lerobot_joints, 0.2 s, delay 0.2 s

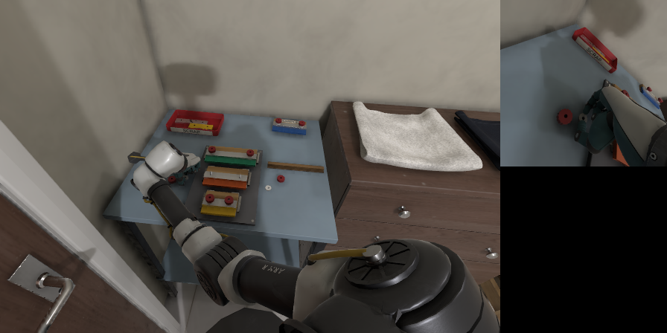R joints 37 -8 64 -35 -75 50, 617 -235 -1, 0 0 -100, 70 -71 0, 6, tips 18 32 107, 18 61 108, 7 43 66, -10 40 58, -21 40 53. Torso joints 358. Base. Head -39 44. Camera 70 -55 611, 53 -45 -72, -63 -77 2
{"j1.pos": 36.6, "j2.pos": -7.9, "j3.pos": 64.3, "j4.pos": -34.7, "j5.pos": -75.0, "j6.pos": 50.2, "grip.pos": 6, "thumb_x.pos": 17.9, "thumb_y.pos": 31.5, "thumb_z.pos": 106.6, "index_x.pos": 17.9, "index_y.pos": 60.6, "index_z.pos": 108.2, "middle_x.pos": 6.6, "middle_y.pos": 43.4, "middle_z.pos": 65.7, "ring_x.pos": -9.6, "ring_y.pos": 40.5, "ring_z.pos": 58.0, "little_x.pos": -21.1, "little_y.pos": 39.9, "little_z.pos": 52.9, "t1.pos": 357.7, "forward.pos": 0.0, "left.pos": 0.0, "turn_left.pos": 0.0, "pan.pos": -39.4, "tilt.pos": 44.2}

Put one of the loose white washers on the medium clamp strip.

{"j1.pos": 37.9, "j2.pos": -8.3, "j3.pos": 68.8, "j4.pos": -34.4, "j5.pos": -79.9, "j6.pos": 47.2, "grip.pos": 0, "thumb_x.pos": 18.0, "thumb_y.pos": 35.2, "thumb_z.pos": 104.1, "index_x.pos": 19.0, "index_y.pos": 54.1, "index_z.pos": 105.0, "middle_x.pos": 6.6, "middle_y.pos": 44.4, "middle_z.pos": 63.0, "ring_x.pos": -9.7, "ring_y.pos": 40.8, "ring_z.pos": 57.3, "little_x.pos": -20.9, "little_y.pos": 40.2, "little_z.pos": 51.6, "t1.pos": 357.8, "forward.pos": 0.0, "left.pos": 0.1, "turn_left.pos": 0.0, "pan.pos": -39.3, "tilt.pos": 44.2}
